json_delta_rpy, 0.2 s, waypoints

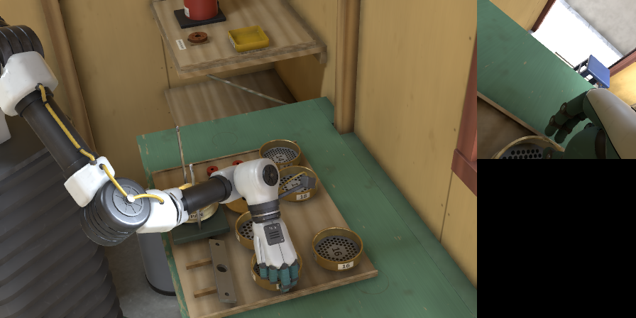R 216 -614 847, 0 0 -100, -60 -80 0, 11, tips 15 34 124, 24 60 126, 6 59 125, -10 40 66, -22 39 59. Base. Camera -495 -1131 1820, 61 52 -60, 61 -79 -7

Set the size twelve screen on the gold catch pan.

{"arm": {"position": {"x": 0.5, "y": -0.4, "z": -10.1}, "rotation": {"roll": -0.2, "pitch": -0.1, "yaw": 0.0}, "grip": 0.04, "thumb": {"thumb_x": 0.0, "thumb_y": 3.9, "thumb_z": 0.0}, "index": {"index_x": 0.0, "index_y": -5.4, "index_z": -0.1}, "middle": {"middle_x": 0.0, "middle_y": -4.9, "middle_z": 0.0}, "ring": {"ring_x": -0.1, "ring_y": -0.1, "ring_z": 0.0}, "little": {"little_x": 0.2, "little_y": 0.0, "little_z": 0.0}}, "base": {"forward": 0.1, "left": 0.2, "turn_left": 0.0}}
